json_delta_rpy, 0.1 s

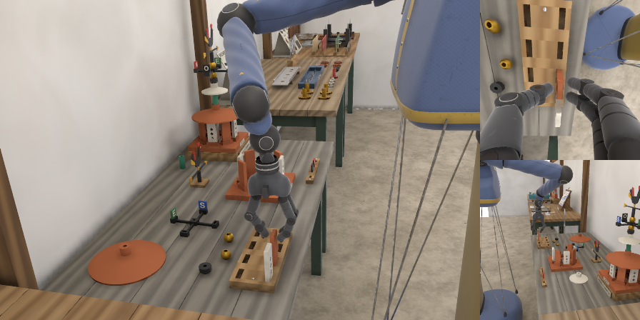R 484 153 121, -4 0 -100, -100 9 4, 24, tips 0 -24 176, 15 22 178, -15 22 178. Base. Camera 326 1248 784, 19 -91 -38, -98 -18 -6

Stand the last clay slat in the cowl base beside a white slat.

{"arm": {"position": {"x": 0.0, "y": -0.1, "z": -3.7}}}
